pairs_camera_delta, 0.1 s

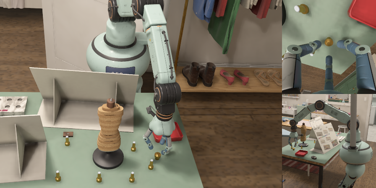R 69 201 1318, -9 81 58, 99 4 9, 42, tips 0 -29 147, 26 15 146, -25 15 147. Base. Camera 991, 9 -81 -58

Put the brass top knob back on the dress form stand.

position x=-1 y=+15 z=+11 grip=-9 thumb thumb_x=+0 thumb_y=+5 thumb_z=-1 index index_x=-6 index_y=-3 index_z=-2 middle middle_x=+6 middle_y=-4 middle_z=-2
